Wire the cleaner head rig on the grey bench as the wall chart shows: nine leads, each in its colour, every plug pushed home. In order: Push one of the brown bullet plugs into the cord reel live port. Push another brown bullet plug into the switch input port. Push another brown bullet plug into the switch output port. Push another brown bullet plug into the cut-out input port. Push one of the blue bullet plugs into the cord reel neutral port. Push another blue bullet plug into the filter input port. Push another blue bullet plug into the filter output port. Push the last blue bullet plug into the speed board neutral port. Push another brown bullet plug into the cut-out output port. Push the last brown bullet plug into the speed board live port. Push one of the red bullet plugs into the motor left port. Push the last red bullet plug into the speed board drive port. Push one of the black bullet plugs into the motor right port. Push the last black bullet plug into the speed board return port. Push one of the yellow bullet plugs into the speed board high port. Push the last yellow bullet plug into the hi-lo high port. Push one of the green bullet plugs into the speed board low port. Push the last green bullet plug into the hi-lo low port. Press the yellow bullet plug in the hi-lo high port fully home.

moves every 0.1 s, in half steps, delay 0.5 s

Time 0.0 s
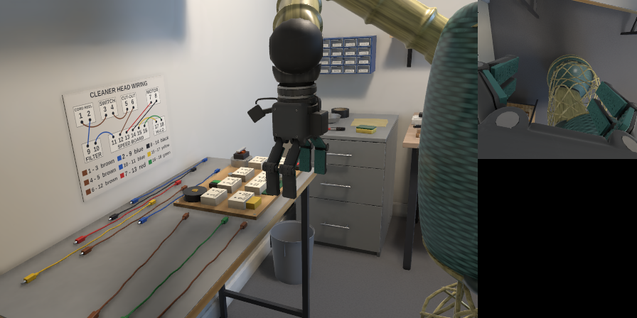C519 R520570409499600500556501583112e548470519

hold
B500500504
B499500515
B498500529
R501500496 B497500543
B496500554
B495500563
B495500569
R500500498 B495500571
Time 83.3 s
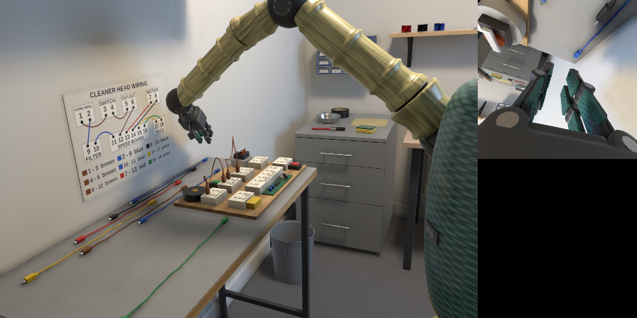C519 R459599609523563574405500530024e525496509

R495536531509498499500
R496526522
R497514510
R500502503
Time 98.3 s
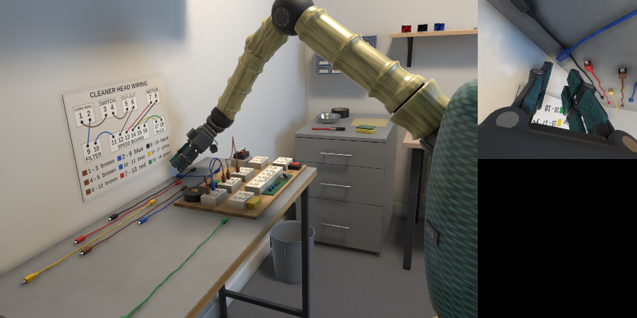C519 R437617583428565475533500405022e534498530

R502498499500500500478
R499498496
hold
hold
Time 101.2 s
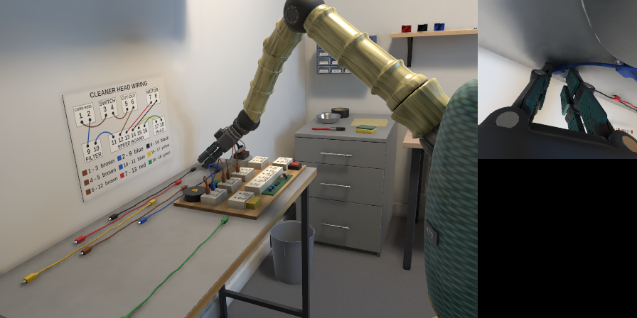C519 R457621610424565503497500400024e544495539

R499484498
hold
hold
R500502500499508498492
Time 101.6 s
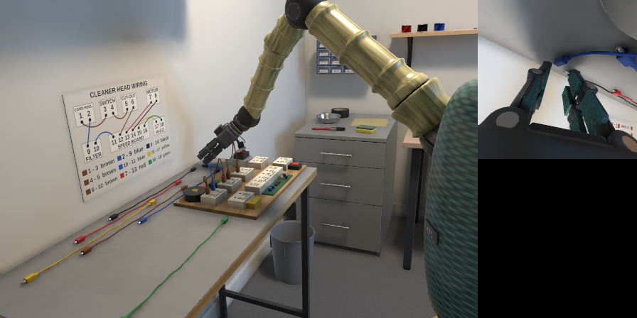C519 R458615610423564503497500400030e545491537

R498506501499516496500
R497510500500522493500
R497512500499526491500e474498462
R498510501500528493500e471500462
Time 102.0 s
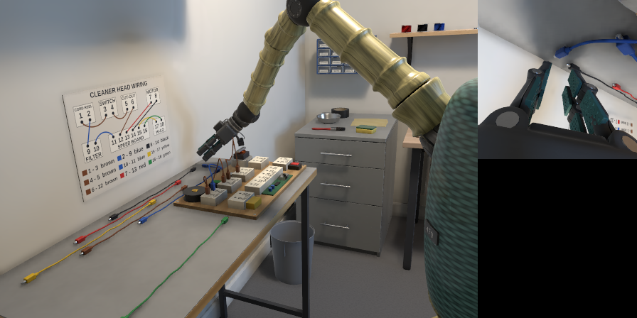C519 R458613610424564503497500400030e545490536

R498510501500526493500e475502468
R498510501498522494500e480504475
R498512501499518496500
R499516498499510496500
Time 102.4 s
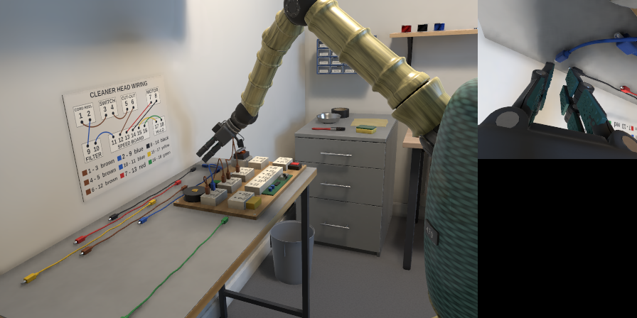C519 R457616610428568514481499402022e542490530

R500520500500506497500
R501514502
R500504500500500500500
hold
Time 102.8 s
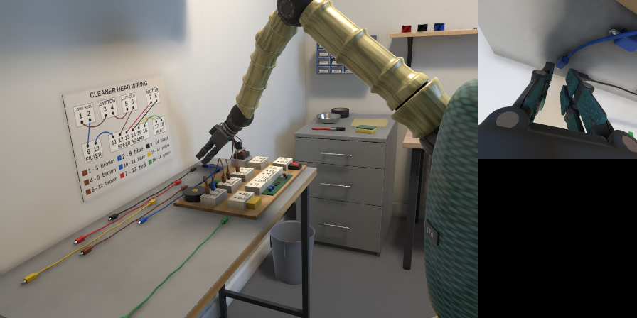C519 R457618611434571525465500406022e537491525

R502498499500500500478
hold
hold
hold
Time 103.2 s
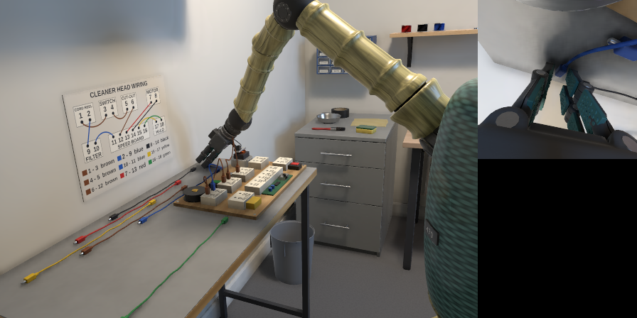C519 R456621611436572526462500407022e536492525

hold
hold
R499476498500498500500
R498450494500496500500e522472489
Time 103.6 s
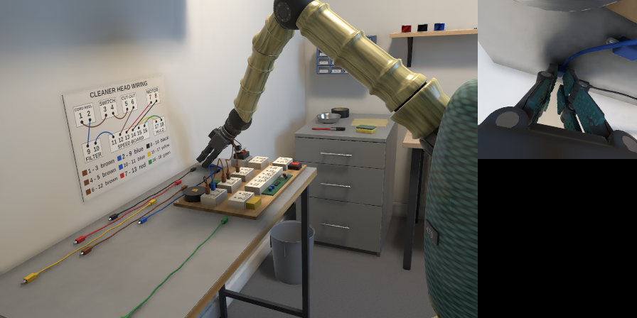C519 R457621611436572526462500407011e536492525

R500424483500488500500e531458481
R499410467500478500500e537450476
R494402450500464500500e540450474
R495402437500452500500e539454472
R493402431498448501500e536460475
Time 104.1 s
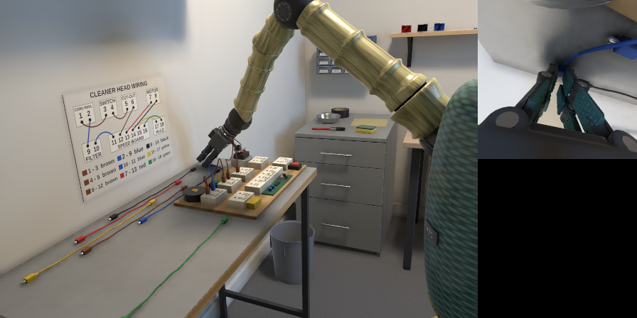C519 R456618611435572525463500407011e538489524

R494404429497446500500
R494406429499444498500
R493410427500444500500
R490422416498446501500e520482486
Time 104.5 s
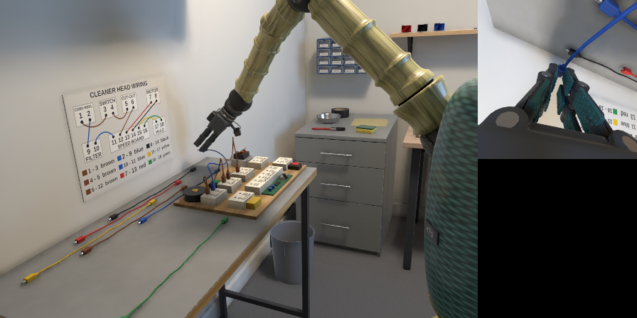C519 R456598602431572512483501401011e547478518

R485440405497446500500e507490485
R478456396499446498500e499496488
R476466390498446501500e494498487
R476472385498446501500
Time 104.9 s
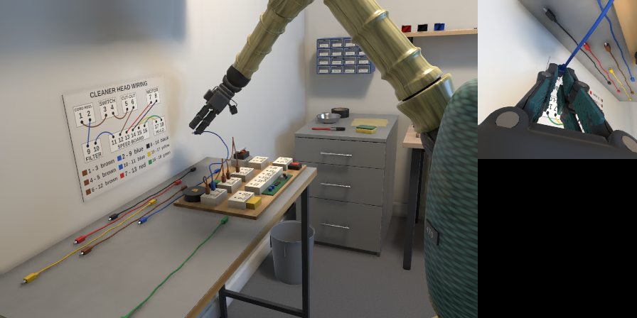C519 R455578587432572484524501403011e554471514

R473472382499448498500
R473474382499460498500
R474478379498472501500e488494452
R475492378498484501500e489490439
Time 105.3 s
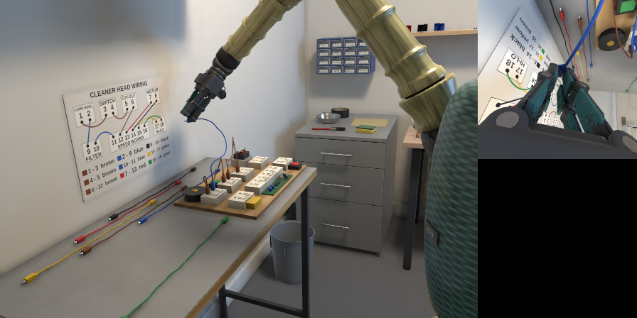C519 R452566566444572459559501420011e555469509

R474512379e490490436
R474530384e489494439
R478544388e487500443
R479548390e484504445
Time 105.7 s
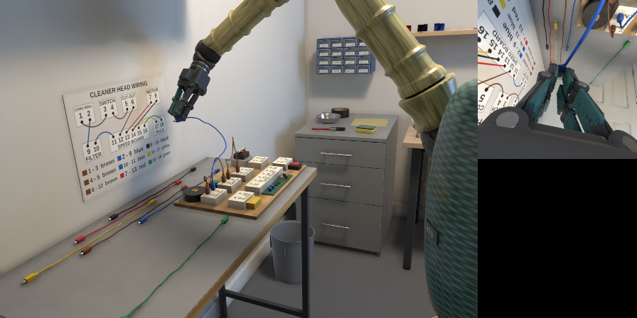C519 R446560541461572443582500443011e553468502

R477546391e482506447
R478548393e480508448
R478552393e479510449
R480564402e473516458
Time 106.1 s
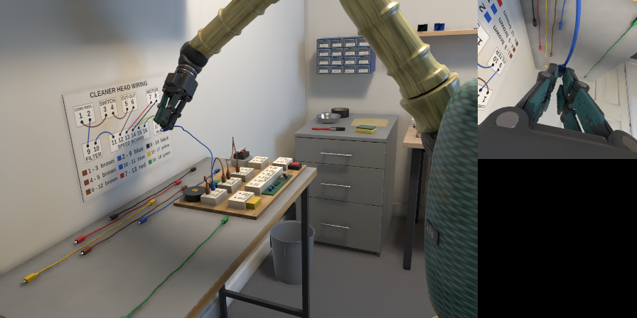C519 R441564515463572441585500447011e550467488

R482576412e467524467
R484586428e462532480
R487592443e457536491
R488588452e458536496
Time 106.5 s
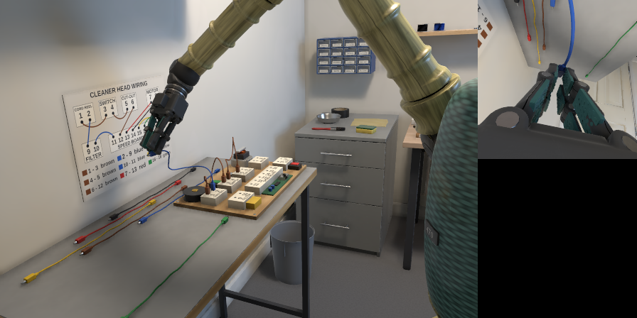C519 R436575491463572441585500447011e546468476

R490582458e461536496
R491574467
R494566475
R496556483
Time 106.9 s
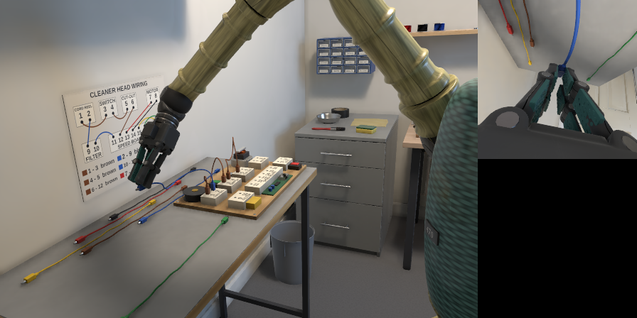C519 R432592472464572441585500447011e537475471

R499548488
R499536496e481520501
R500528497
R500514497
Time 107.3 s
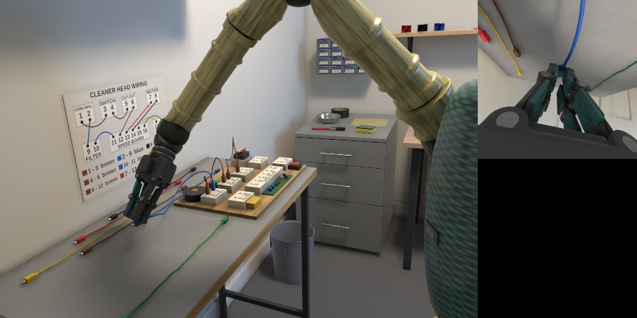C519 R429610464463572441585500447011e529483471

hold
hold
R500500500
hold
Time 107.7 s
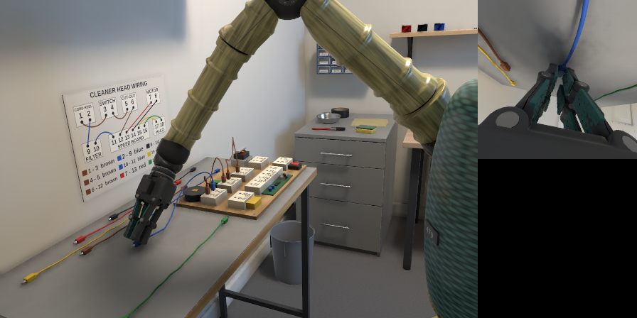C519 R429620462463572441585500447011e524488472

hold
hold
R500500500
hold
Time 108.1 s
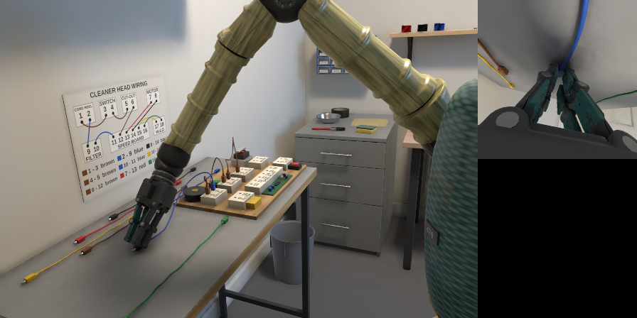C519 R429621462463572441585500447011e524488472

hold
hold
R500500500500500500515
R500500500500500500513
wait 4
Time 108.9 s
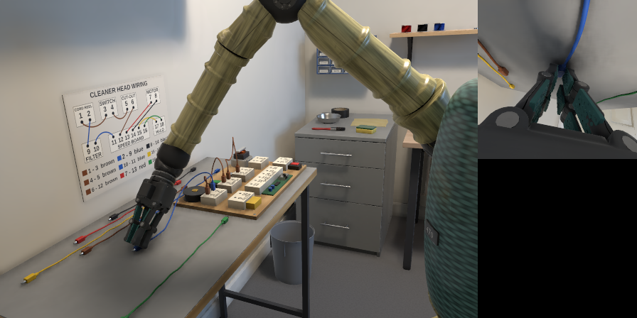C519 R429621462463572441585500447011e524488472

R502496503492500506506
R503490505479500512500
R506488508469500519500
R507488510464500523500e501522616
R507488510466500521500
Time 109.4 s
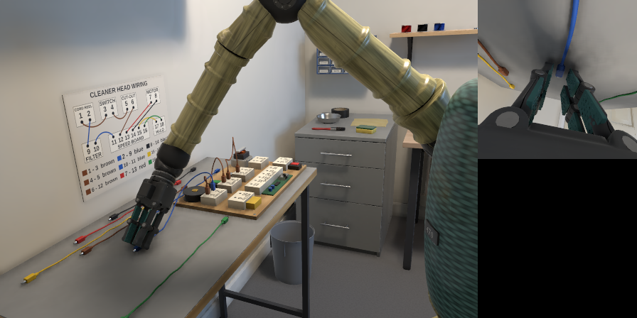C519 R429621462463572441585500447024e524488472

R505488507469500519500
R503490508476500514500
R502494506482500510500
R502496503
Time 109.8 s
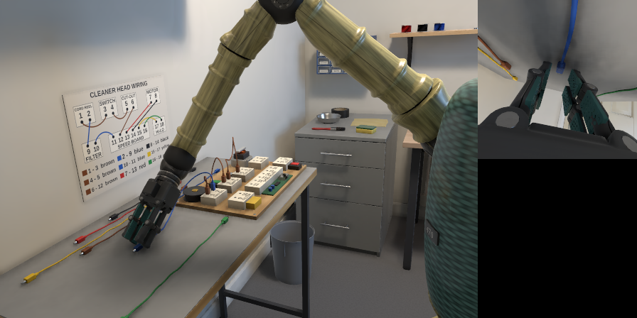C519 R430619463456557430585500447030e524490493

R503498500497500502500
hold
hold
R499500498
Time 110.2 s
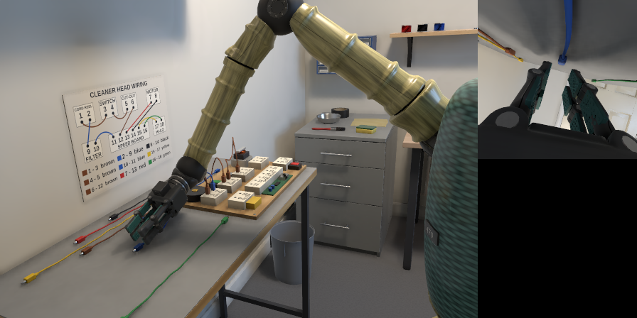C519 R431617465450535421585500447030e524496509

hold
R500500497
R500500497
hold
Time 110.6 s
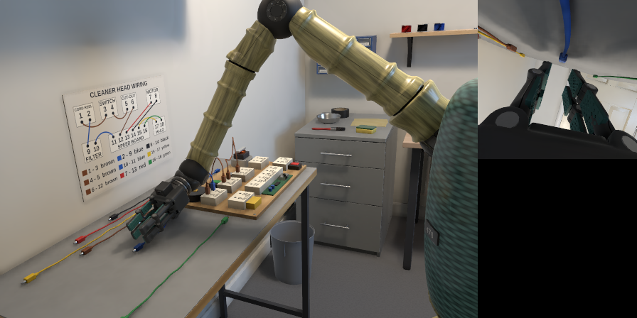C519 R431617465450532420585500447030e524497510

R499498498
hold
hold
R500506500500494500493
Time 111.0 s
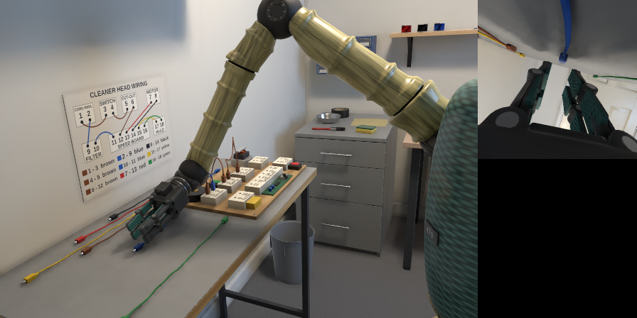C519 R431617465450532420585500447030e524497510

R497512500498488501500
R496516501497486502500
R496514501497488502500
R498516501498492501500
R500516500500496500500e488514496
R500510500
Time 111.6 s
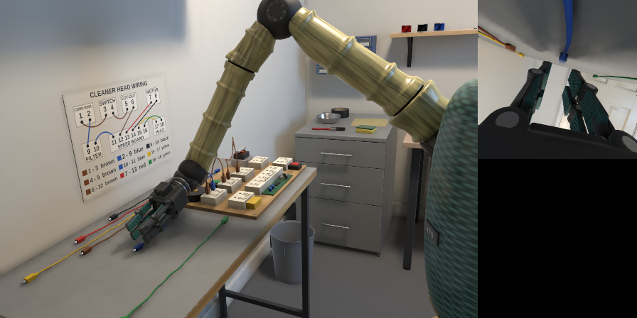C519 R431618465452532418586500450026e523499511

hold
R502504499500500500490
R502504499500500500490
R502504499502500499490
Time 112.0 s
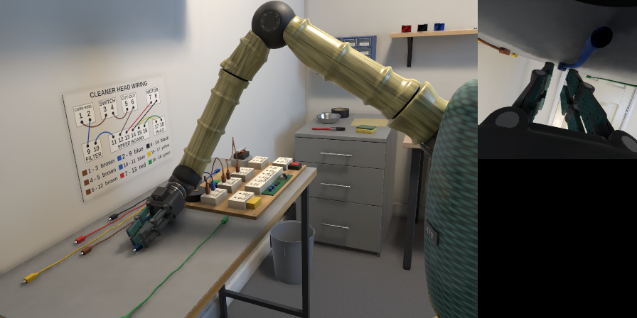C519 R430621465458530414590500457023e520504511

R500504500502500499487
hold
hold
hold
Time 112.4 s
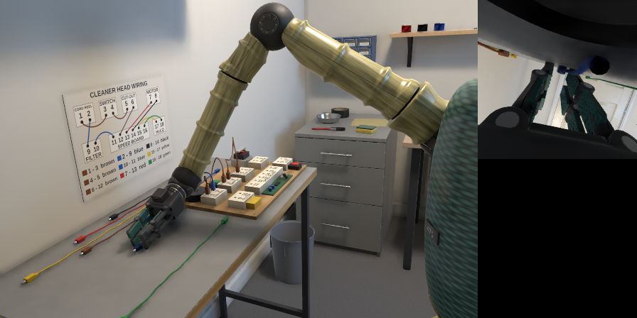C519 R430622465459530414590500457019e519504511

hold
Re503504515
Re511510544
R500504500e518516563
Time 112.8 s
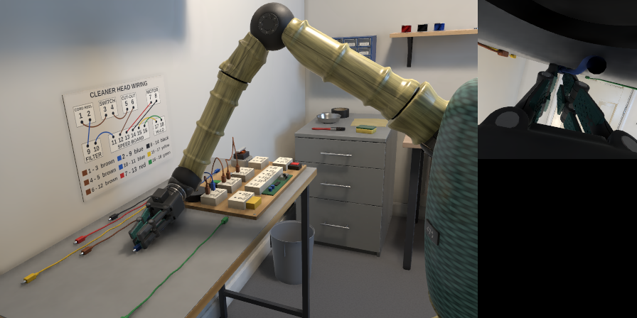C519 R430622465459530414590500457011e519504511

Re520522569
Re521524568
R500504497e521526568
Re522530565
Re521532561
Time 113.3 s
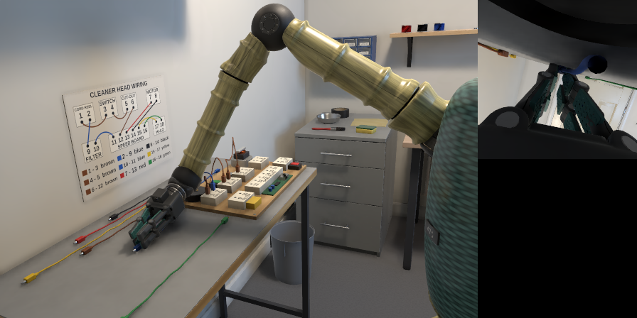C519 R430622465459530414590500457011e522506519

Re520534559
Re519536558
Re519538555
Re518538551
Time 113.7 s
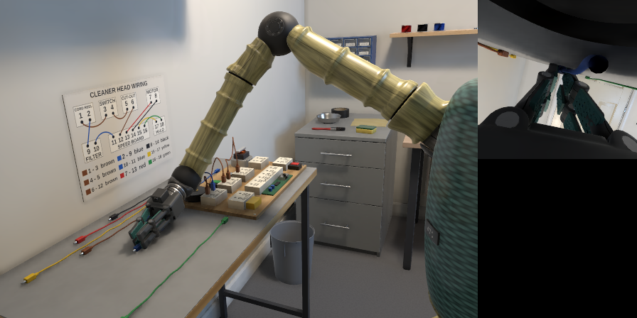C519 R430622465459530414590500457011e526511534

Re519538548
Re518542546
Re517540542
Re515542538
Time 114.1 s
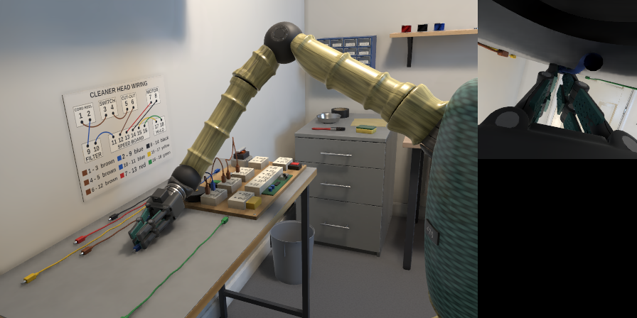C519 R430622465459530414590500457011e531518546

Re515540536
R500502500500500500500e516538533
Re515538531
Re513538530
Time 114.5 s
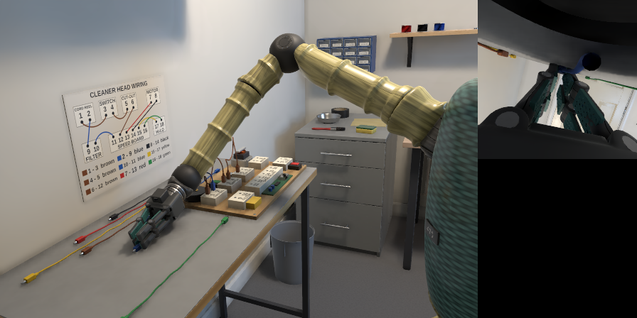C519 R430622465459530414590500457011e535526556

Re514536527
Re512538524
Re514534524
Re513534522
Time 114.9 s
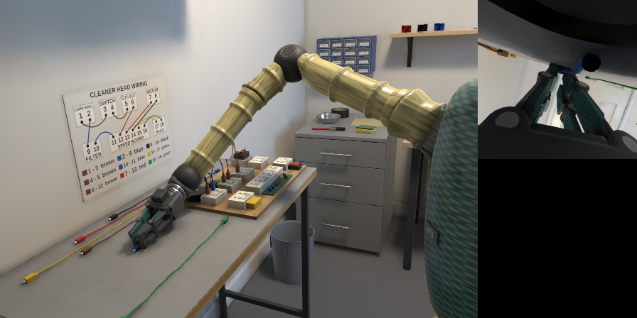C519 R430622465459530414590500457011e538534563

Re511534519
Re510534518
Re509534516
Re513534518
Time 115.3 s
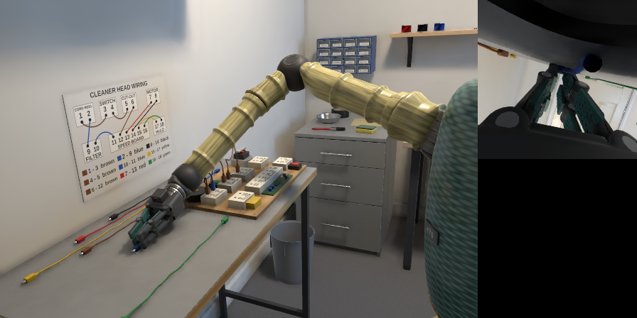C519 R430622465459530414590500457011e541542568

Re512534516
Re509530513
Re508530511
Re507528510
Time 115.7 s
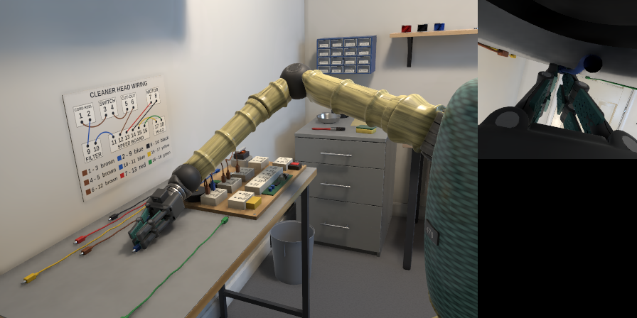C519 R430622465459530414590500457011e543549572

Re507530510
Re511530512
R502500499e511534512
Re510532510
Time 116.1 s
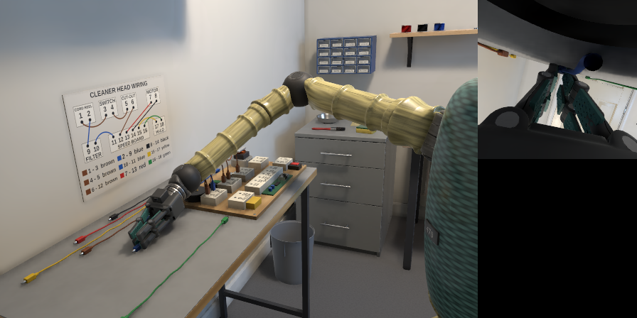C519 R430622465459530414590500457011e545556575

Re509530509
Re507526507
Re507530507
hold
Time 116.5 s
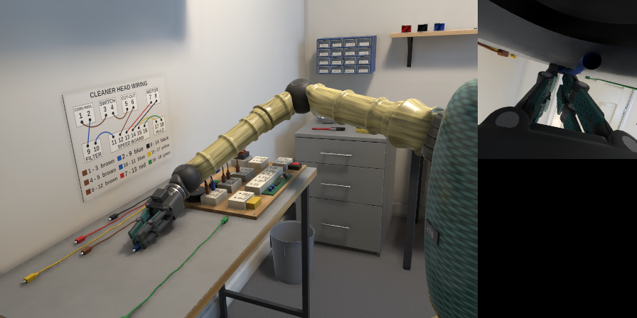C519 R430622465459531414590500457011e547563577

R500482500503500498500e504490502
R500460500509500496500e500454497
R507442503517500493500e504420495
R515436504522498489500e506404491
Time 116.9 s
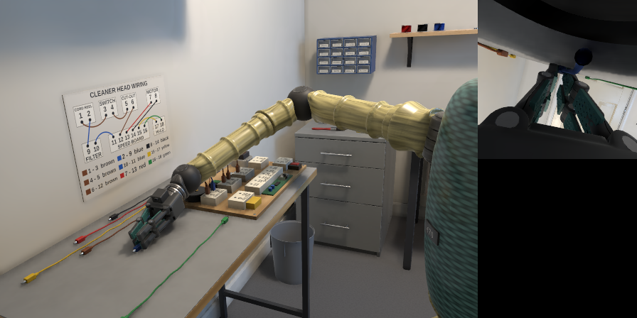C519 R430622465459531414590500457011e548569579

R521436509525498487500e512400489
R529442516531498485500e515402487
R536446524536496485500e521406488
R541446527539490482500e518414485
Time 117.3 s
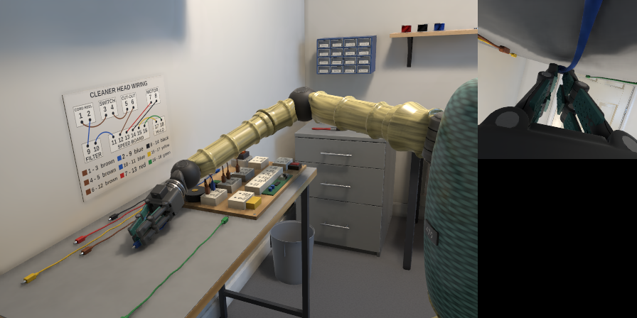C519 R430617465460535416590500457011e549561579

R544446528542480483500e510420476
R545446529543472485500e503422469
R547448528542466487500e499428467
R548448527544464489500e497432465
